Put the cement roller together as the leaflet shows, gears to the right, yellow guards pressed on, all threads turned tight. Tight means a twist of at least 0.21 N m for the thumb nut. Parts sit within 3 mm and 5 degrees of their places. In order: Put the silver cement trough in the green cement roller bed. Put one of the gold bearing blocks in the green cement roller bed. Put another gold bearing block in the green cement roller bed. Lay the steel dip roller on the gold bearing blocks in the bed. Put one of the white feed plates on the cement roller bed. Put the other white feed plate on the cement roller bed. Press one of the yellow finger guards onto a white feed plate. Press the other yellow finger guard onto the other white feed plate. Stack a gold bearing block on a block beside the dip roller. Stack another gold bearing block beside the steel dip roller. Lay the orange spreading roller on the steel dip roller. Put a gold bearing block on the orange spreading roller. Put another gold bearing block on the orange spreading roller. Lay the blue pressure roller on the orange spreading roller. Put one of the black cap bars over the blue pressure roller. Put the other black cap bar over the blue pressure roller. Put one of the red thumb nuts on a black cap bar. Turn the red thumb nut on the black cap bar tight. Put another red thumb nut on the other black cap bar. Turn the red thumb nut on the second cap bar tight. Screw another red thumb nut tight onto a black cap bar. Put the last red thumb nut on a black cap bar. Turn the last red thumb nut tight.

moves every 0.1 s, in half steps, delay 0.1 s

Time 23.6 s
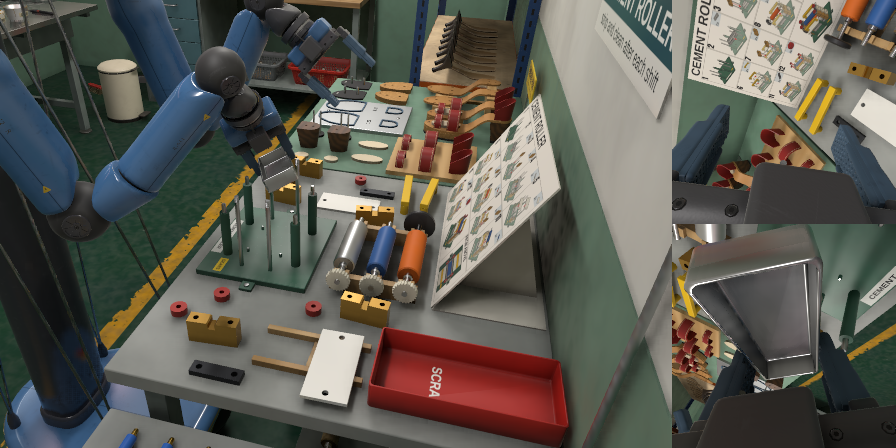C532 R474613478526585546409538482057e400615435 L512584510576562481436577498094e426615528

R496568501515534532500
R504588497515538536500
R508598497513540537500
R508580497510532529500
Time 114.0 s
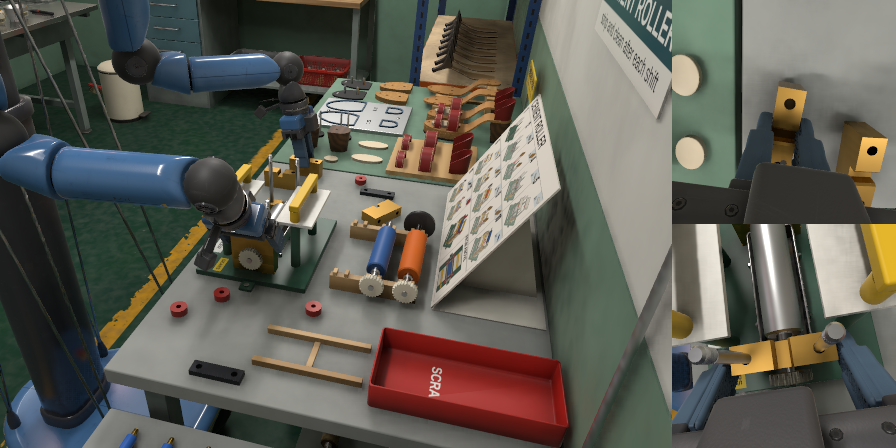C532 R468637451514580558597500476088e380582427 L487648551519598493465500406022e399582532

R492454475 L495434462500498500500
R494452485 L489424439500496500500
R497442492 L487420419500494498500
R498434498 L485422405
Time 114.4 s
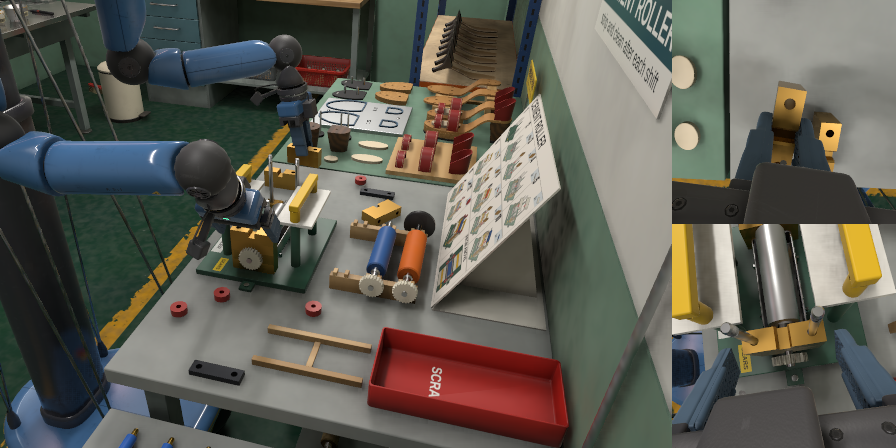C532 R467626446514580558597500476088e379582426 L485633541519598494467501406022e394582532

R500440502500502502500 L484424401498496500500
R506454501501504504460 L484426399498494500500
R516466502499514510460 L486428397498494500500
R525472503498526516460 L485434395498494500500
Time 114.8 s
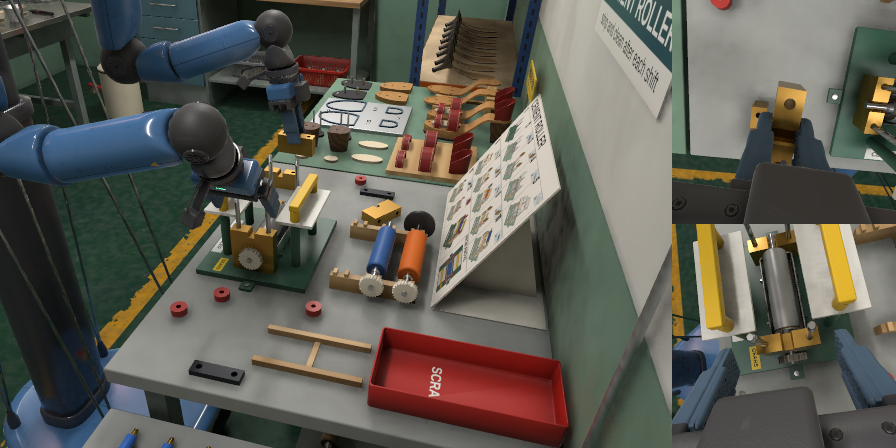C532 R468614446514581557596502473088e382581426 L482617519520598494471501404022e395582533

R536476501497538525500 L486442397500494500500
R547476502498548529461 L484454403500494500500
R553480503496556531500 L487472421
R555484504497560533500 L492490445498498500500
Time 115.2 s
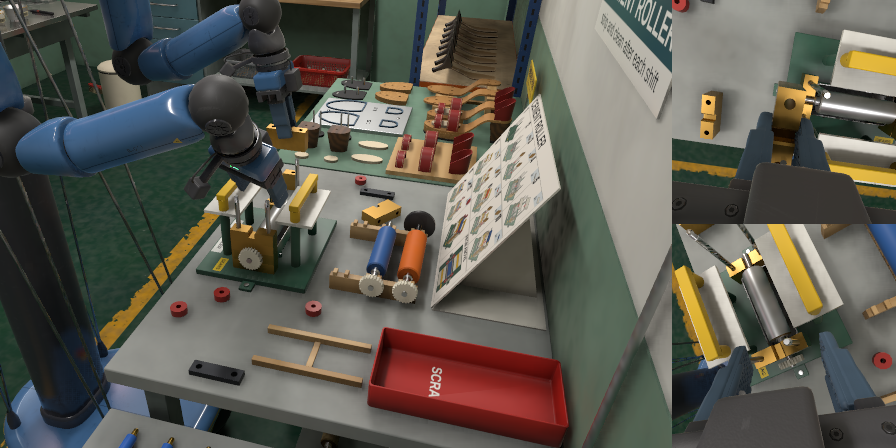C532 R475609447515584552584517448055e389580425 L479607499520598496475501403022e401582531

R555484504496562531500 L496496472
R555484504496562529500 L499496492
R555484504498564527500
R553484503498566527500
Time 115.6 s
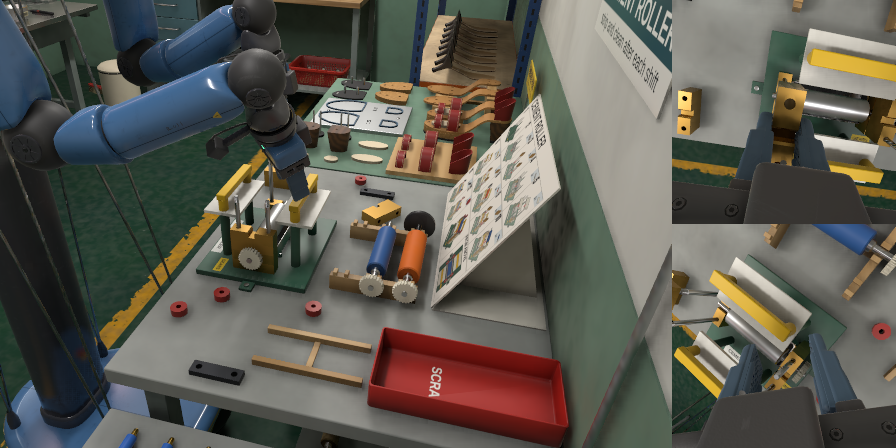C532 R489606448516590540540531414045e405576427 L478606492520598495476500403022e403582530

R553484503497566525500
R555482502499566520500
R555480502499566518500
R555480502499566518500
